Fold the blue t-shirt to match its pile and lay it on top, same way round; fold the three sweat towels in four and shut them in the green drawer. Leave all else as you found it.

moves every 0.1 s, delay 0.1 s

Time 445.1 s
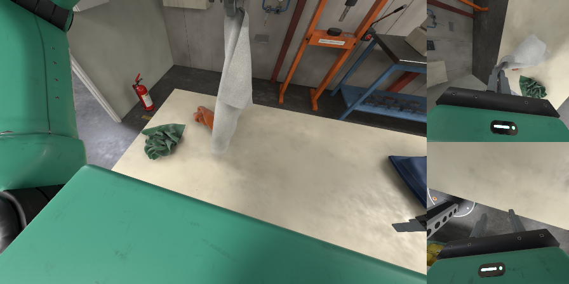C555 R637620263500600500598500520050e646547171 L508522362519577561477564427005e412514343 E517554

hold
hold
hold
hold
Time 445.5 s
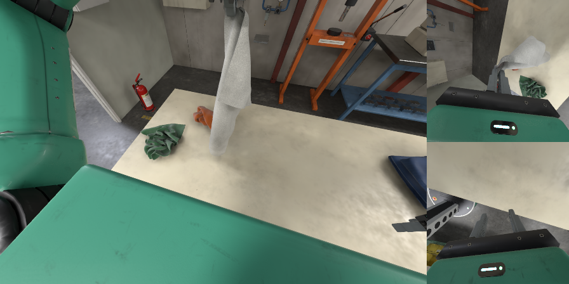C555 R637620263500600500598500520050e646547171 L508522362519577561477564427005e412514343 E517554

hold
hold
hold
hold
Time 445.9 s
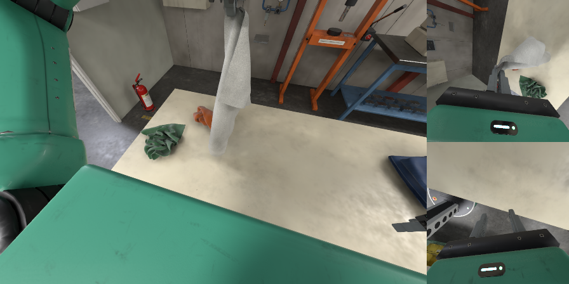C555 R637620263500600500598500520050e646547171 L508522362519577561477564427005e412514343 E517554

hold
hold
hold
hold
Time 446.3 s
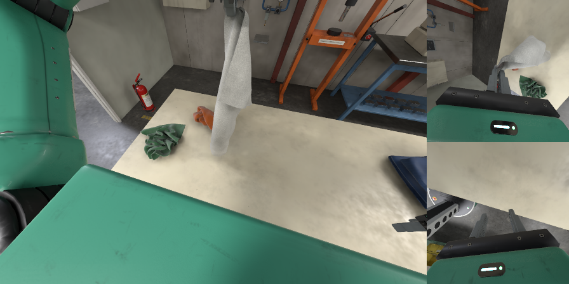C555 R637620263500600500598500520050e646547171 L508522362519577561477564427005e412514343 E517554

hold
hold
hold
hold
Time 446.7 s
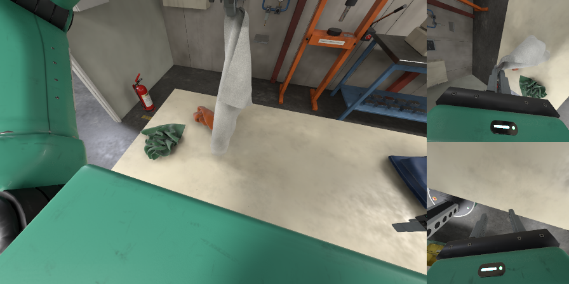C555 R637620263500600500598500520050e646547171 L508522362519577561477564427005e412514343 E517554

hold
hold
hold
hold
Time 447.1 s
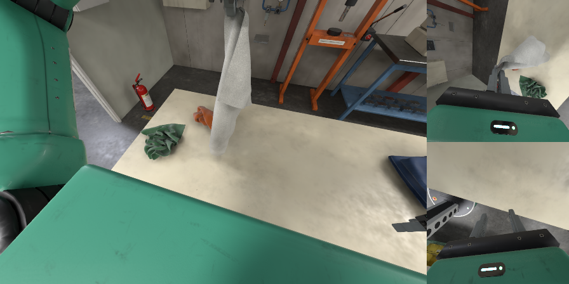C555 R637620263500600500598500520050e646547171 L508522362519577561477564427005e412514343 E517554

hold
hold
hold
hold
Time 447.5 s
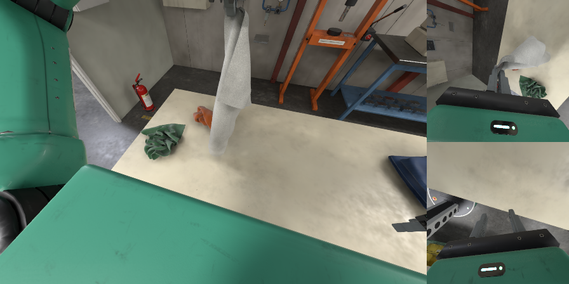C555 R637620263500600500598500520050e646547171 L508522362519577561477564427005e412514343 E517554

B500496500
B500487500
B500476500
L504499497501500500500 B500466500
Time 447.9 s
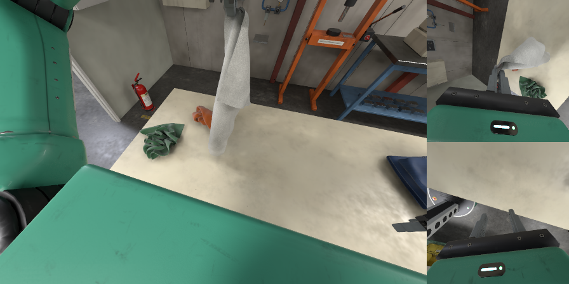C555 R637620262500600500598500520050e647547171 L508522362519577561478564427005e412514343 E517554

B500456500
B499448500
B499443500
B500439499
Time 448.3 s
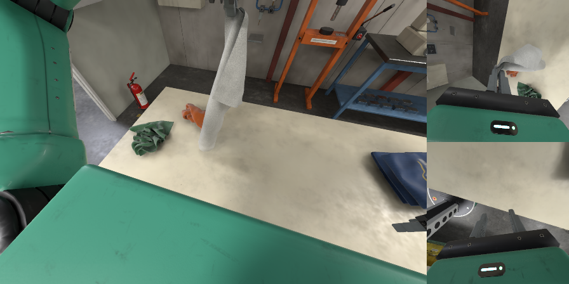C555 R637620262500600500598500520050e646547171 L508522362519576562478565427005e412514343 E517554

B500437499
B499438500
B499441500
B500445500
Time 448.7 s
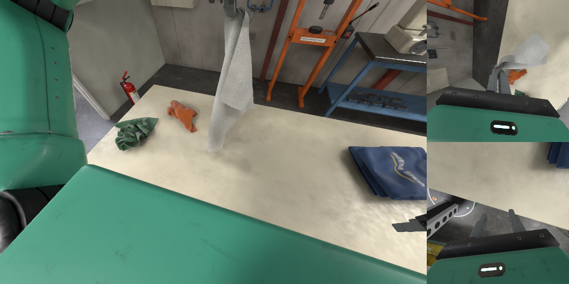C555 R636621263499600500598501520050e645547171 L508522362519576562477565427005e411514343 E517554

B500451500
B500460500
B500469500
B500480500
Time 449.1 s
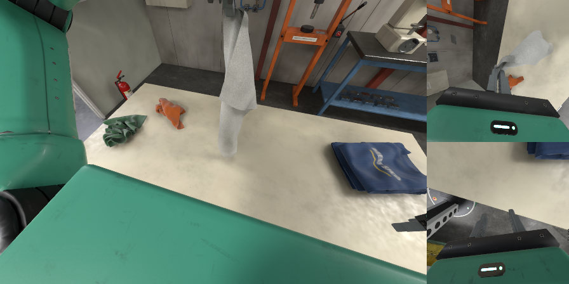C555 R636621263499600500598501520050e643547172 L507522363519576562477565427005e408514344 E517554

B500490499
hold
hold
hold
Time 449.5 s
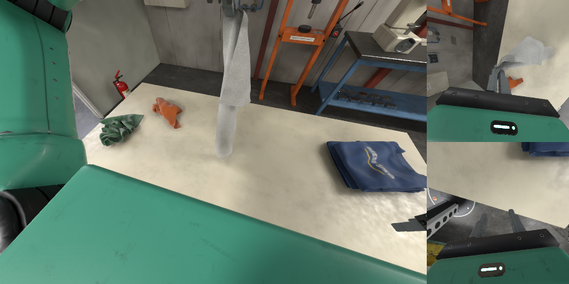C555 R636620263500600500598500520050e646547172 L507522363519576562478565427005e410514343 E517554

hold
hold
hold
hold
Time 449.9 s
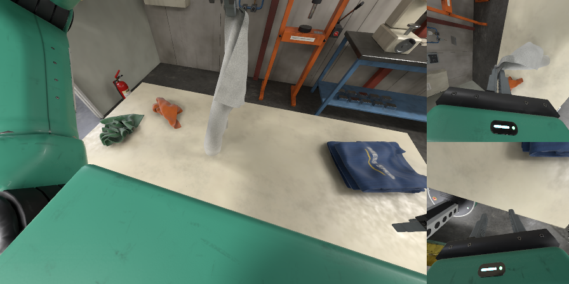C555 R637620263499600500598501520050e646547171 L508522362519576562477565427005e411514343 E517554

hold
L498499499
hold
hold
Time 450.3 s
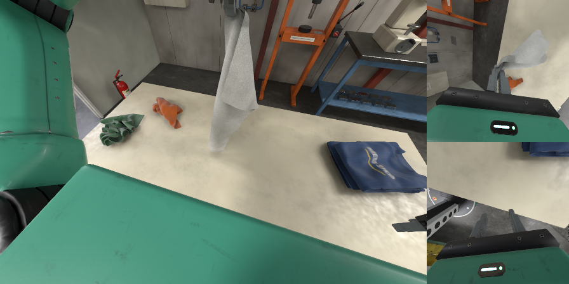C555 R637620263500600500598500520050e646547171 L508522362519576562478565427005e412514343 E517554

hold
hold
hold
hold
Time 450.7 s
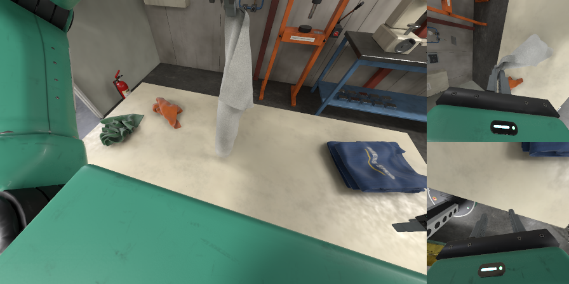C555 R637620263500600500598500520050e646547171 L508522362519576562478565427005e412514343 E517554

hold
hold
hold
hold
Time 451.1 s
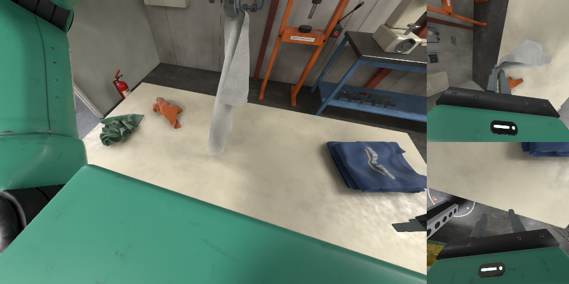C555 R637620263500600500598500520050e646547171 L508522362519576562478565427005e412514343 E517554

hold
hold
hold
hold
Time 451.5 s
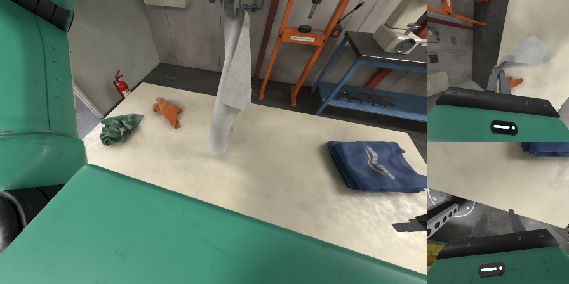C555 R637620263500600500598500520050e646547171 L508522362519576562478565427005e412514343 E517554

hold
hold
hold
hold
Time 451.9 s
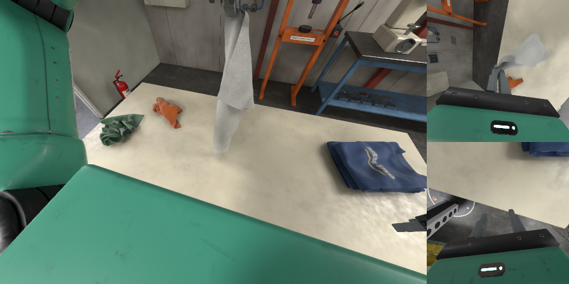C555 R637620263500600500598500520050e646547171 L508522362519576562478565427005e412514343 E517554

hold
hold
hold
hold
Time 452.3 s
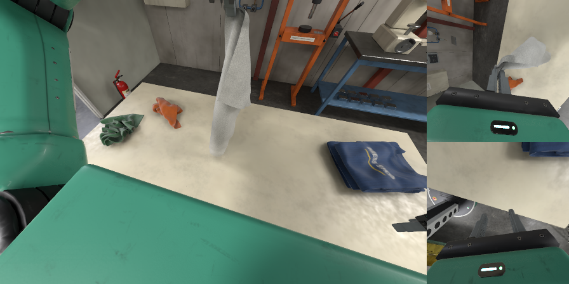C555 R637620263500600500598500520050e646547171 L508522362519576562478565427005e412514343 E517554

hold
R494497508502499501490 L499499503498497497500
R489494517504497501500 L499499507495493494500
R487493521505497501500 L500500509494492492500
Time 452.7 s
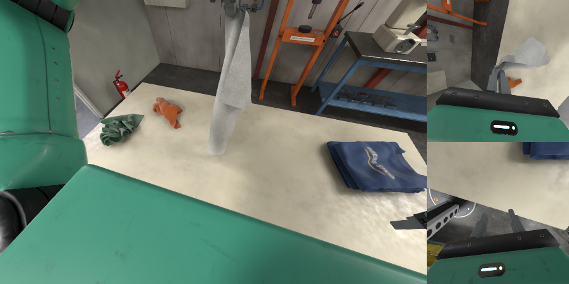C555 R635620265499600502598501521040e647547172 L508522364519577560482563425005e412514343 E517554

R486493522505497501500 L500500508494492492500
R486493521505497502500 L500499507494492492500
R486493520505497502500 L500499507494492492500
R487493520505497501500 L500499507493492492500
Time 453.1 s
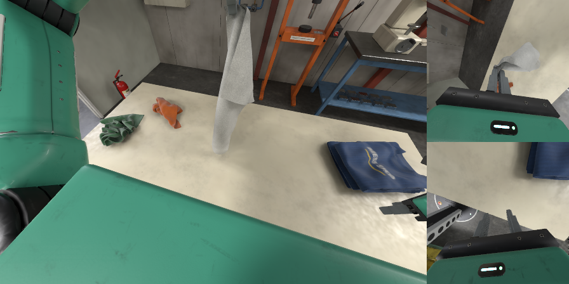C555 R630617275496599509597501526040e650549178 L509523367521580555499557418005e412516344 E517554

R487493521505497501500 L500499508493492492500
R486494521505497502500 L500499508494492493500
R486494520505497502500 L500499508494492493500
R487493520505496501500 L500499507494492492500
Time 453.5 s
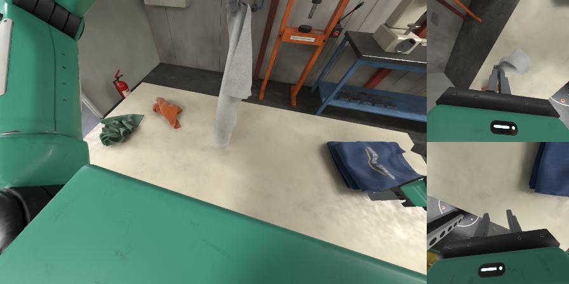C555 R624615284493598516595502531040e653552185 L510523371524583550515548413005e413519345 E517554

R487493521505496501500 L500499507494492492500
R487493520505497502500 L500499508494492492500
R487493520505497502500 L500499508493492492500
R487493520505497501500 L500499508493492493500
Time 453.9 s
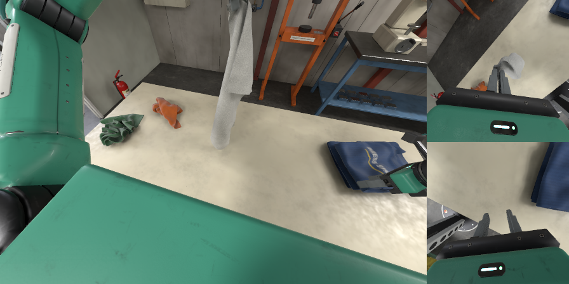C555 R619612293490597523593502536040e655554192 L511523375529585545531536412005e413521346 E517554

R487493521505497501500 L500499507494492493500
R486493521505497501500 L501498507494492492500e500502501
R486493520505497501500 L500498508494492492500
R487493519505497502500 L499498508494492492500
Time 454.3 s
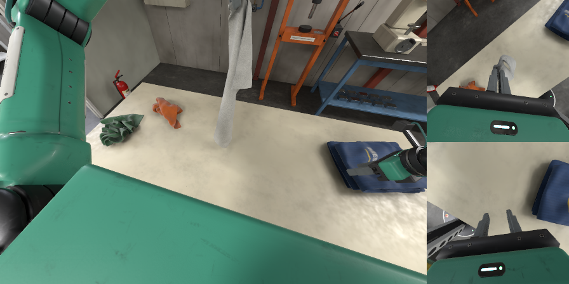C555 R613610303487595529592500540040e657556200 L512523379533585540545523414005e413523347 E517554

R487493519505497502500 L500499507494492492500
R486493518505498502500 L500499506494491494500
R485494516505499502500 L500499504493491495500
R485495513506499502500 L500499502493490495500
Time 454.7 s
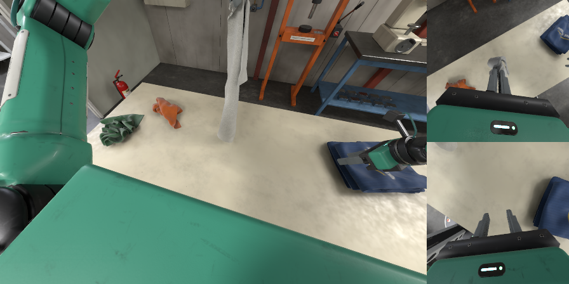C555 R608607311482592535590500544040e658558207 L512522382536586537558510419005e414524347 E517554

R484495511506500502500 L499499501493490496500
R484495510506500503500 L499499500493490497500
R484495510506500503500 L499499501493490496500
R484495510506500503500 L499499501493490496500
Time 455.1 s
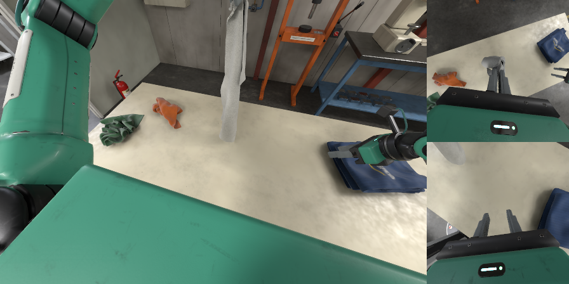C555 R601606317479588543590500544040e658560211 L513523383536587533570498428005e415524348 E517554

R484495510506500503500e501500509 L499499501493490497500
R484495510506500503500 L499499501494490497500
R484495510506500502500 L499499501494490496500e502498500
R484495510506500503500 L499499500493490496500
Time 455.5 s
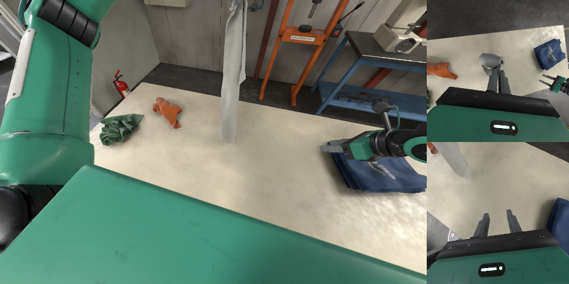C555 R595603321475582551590500544040e658560214 L513522384536589529579487441005e417524348 E517554

R484495510506500503500 L498499500493490496500
R484495510506500503500 L499499501493490496500
R484495510506500503500 L499499501493490497500
R484495510506499503500 L499499501493490497500
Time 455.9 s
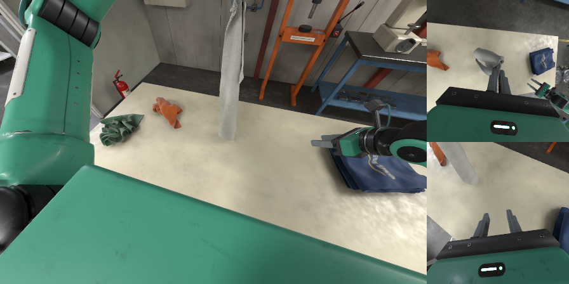C555 R588602326472576558590500544040e659562218 L513522385537589525586477455005e417524348 E517554

R484495510506500502500 L499499501493490496500
R484494510506500502500 L500499501493490496500
R484494510507500503500 L500499501493491497500
R485495510506500503500 L499499500493491497500
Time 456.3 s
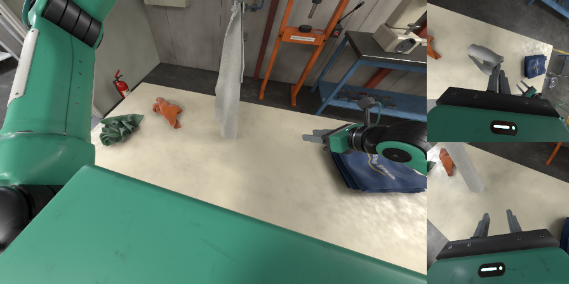C555 R581600331468570565590500544040e658564223 L513522386538590521591468472005e418524348 E517554

R484495509506500503500 L499499500493490496500
R484494509506500503500 L499499501494490496500
R483495509506500503500 L500499501494490497500
R480495510507500503500 L500501500494490497500
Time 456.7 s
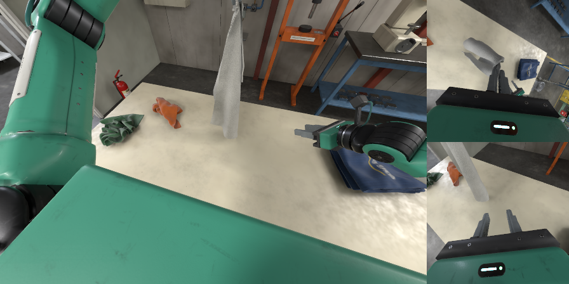C555 R575598336465562570590500544040e658567228 L514522387540590518592462489005e419525349 E517554

R476494509508500503500 L499505500494491498500
R472494508508500503500 L498509500495492499500e498502500
R468493509508500504500 L498511499496492499500
R467493508508500504500e490519527 L498511498497493499500
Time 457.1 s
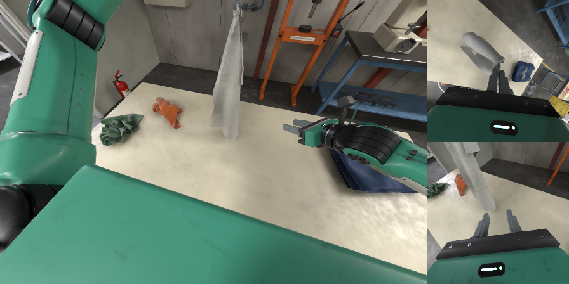C555 R564596340462551577590500544040e655573236 L514526387540590516591459505004e419525349 E517554

R467493508509500504500 L499512498497493500500
R467493508509500504500 L499512499497492500500
R468494507508500504500 L499512499496492500500
R468493507508500504500 L499512498496493500500
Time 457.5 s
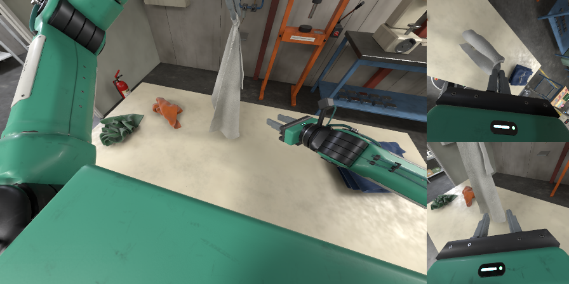C555 R548593344459537583590500544040e648586250 L514532387538591515589460519004e417528349 E517554

R468493508509500504500 L499512498497493500500
R468494508509500504500e476528524 L499512499497492500500
R469493507508500504500e478524522 L499511498496493500500
R481495503505500502500e486515513 L499506498
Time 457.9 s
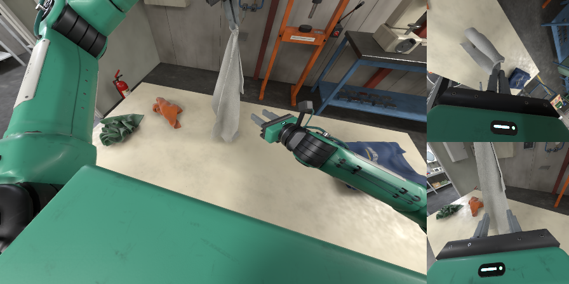C555 R535590348457525587590500544040e641596258 L514537387536592515587461530004e416530349 E517554

hold
L501499498500499500500
hold
hold
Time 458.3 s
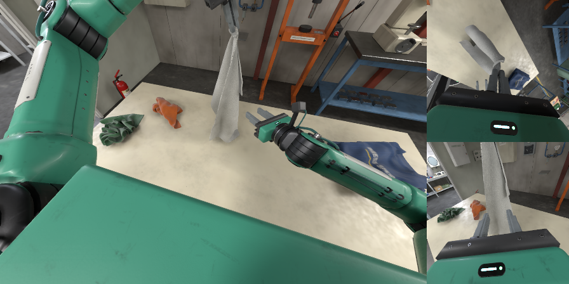C555 R533590348457522588590500544040e637599262 L514538387536592514586461532004e416531350 E517554

hold
hold
R499499500
L500498499
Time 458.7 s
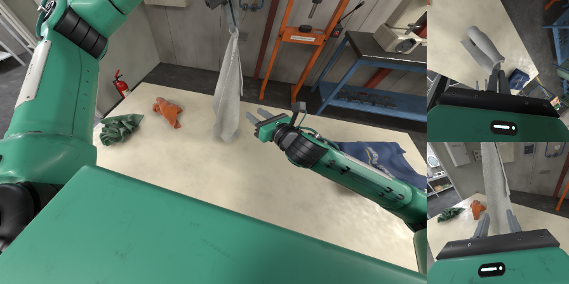C555 R532590349457522588590500544040e637599262 L514538387536592514586461532004e416531350 E517554

R500500499
R500500499
L500499498
hold
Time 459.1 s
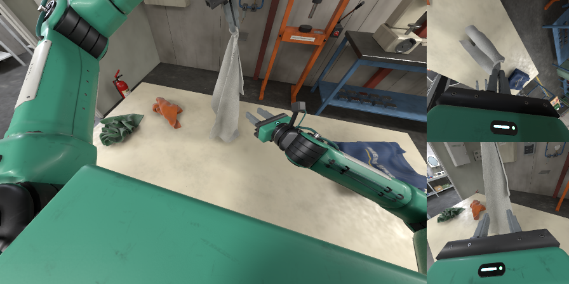C555 R532590349457522588590500544040e637599262 L514538387536592514586461532004e417531350 E517554

hold
hold
hold
hold
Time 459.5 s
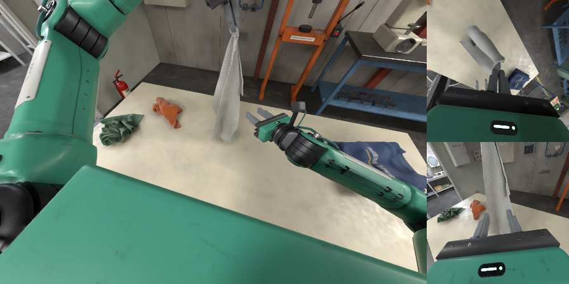C555 R532590349457522588590500544040e637599262 L514538387536592514586461532004e417531350 E517554

hold
hold
hold
hold
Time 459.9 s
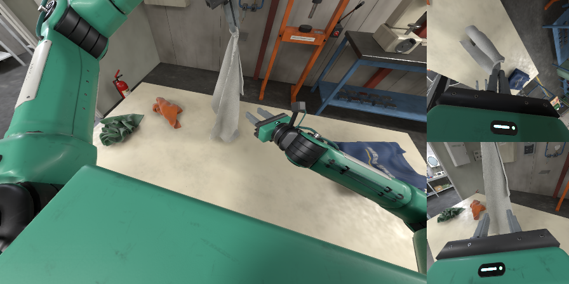C555 R532590349457522588590500544040e637599262 L514538387536592514586461532004e417531350 E517554

hold
hold
hold
hold
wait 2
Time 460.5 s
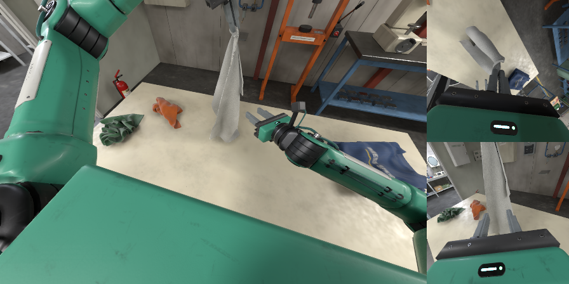C555 R532590349457522588590500544040e637599262 L514538387536592514586461532004e417531350 E517554

hold
hold
hold
hold
hold
